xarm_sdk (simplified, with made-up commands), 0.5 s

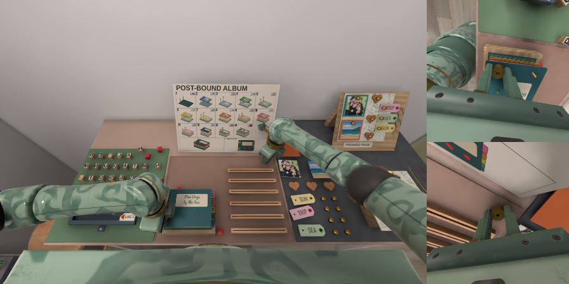R 495 -235 800, -1 0 -100, 67 -74 0, 24. L 237 151 888, 0 0 -100, 100 -9 0, 22. Base. Head 0 54. Camera 107 0 1471, 58 0 -81, 0 -100 0
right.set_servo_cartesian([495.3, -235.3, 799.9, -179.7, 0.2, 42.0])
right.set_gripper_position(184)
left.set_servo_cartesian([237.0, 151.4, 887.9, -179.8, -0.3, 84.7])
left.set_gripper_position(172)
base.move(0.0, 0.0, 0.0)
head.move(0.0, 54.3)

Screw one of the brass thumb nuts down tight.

right.set_servo_cartesian([495.3, -235.2, 800.0, -179.8, 0.2, 41.9])
right.set_gripper_position(0)
left.set_servo_cartesian([236.9, 152.1, 888.1, -179.8, -0.6, 108.2])
left.set_gripper_position(257)
head.move(0.1, 54.3)
